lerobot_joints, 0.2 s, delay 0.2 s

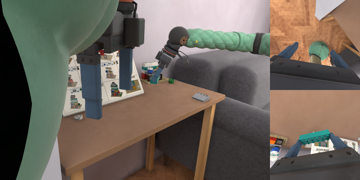R joints 83 52 -81 120 -109 75 40, 741 -157 837, 37 21 -90, -47 88 1, 94. L joints 80 93 -52 141 112 -106 76, 406 434 995, 0 -1 -100, 41 -91 0, 110. Torso joints 478. Base. Camera 177 645 1113, 62 -71 -34, -75 -66 3
{"right_j1.pos": 82.5, "right_j2.pos": 52.0, "right_j3.pos": -80.8, "right_j4.pos": 119.6, "right_j5.pos": -108.5, "right_j6.pos": 74.9, "right_j7.pos": 40.3, "right_grip.pos": 86, "left_j1.pos": 80.2, "left_j2.pos": 92.6, "left_j3.pos": -52.4, "left_j4.pos": 140.9, "left_j5.pos": 112.4, "left_j6.pos": -106.4, "left_j7.pos": 75.7, "left_grip.pos": 100, "t1.pos": 478.0, "forward.pos": 0.0, "left.pos": 0.0, "turn_left.pos": 0.0}

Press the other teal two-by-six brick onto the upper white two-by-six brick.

{"right_j1.pos": 85.0, "right_j2.pos": 56.3, "right_j3.pos": -80.7, "right_j4.pos": 113.5, "right_j5.pos": -110.7, "right_j6.pos": 80.4, "right_j7.pos": 53.6, "right_grip.pos": 77, "left_j1.pos": 80.5, "left_j2.pos": 92.3, "left_j3.pos": -52.1, "left_j4.pos": 140.5, "left_j5.pos": 112.9, "left_j6.pos": -107.0, "left_j7.pos": 75.9, "left_grip.pos": 100, "t1.pos": 473.0, "forward.pos": 0.0, "left.pos": 0.0, "turn_left.pos": 0.0}
